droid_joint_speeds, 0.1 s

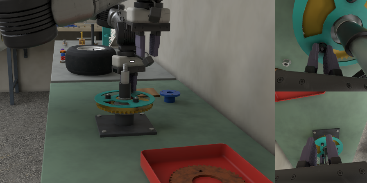R joints 83 58 -71 105 90 -104 -58, 504 -335 271, 0 0 -100, -97 -23 0, 23. L joints 81 7 -94 92 79 -81 19, 473 -81 111, 3 -6 -100, -92 -40 0, 14. Torso joints 372. Base. Camera 419 -1238 418, 7 96 -27, 100 -6 3

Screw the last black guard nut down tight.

[0.00, 0.00, 0.00, 0.00, 0.00, 0.00, 0.00, 0.76, 0.02, -0.01, -0.01, -0.15, 0.18, 0.03, -2.28, 0.93, 0.000, 0.000, 0.000, 0.00]
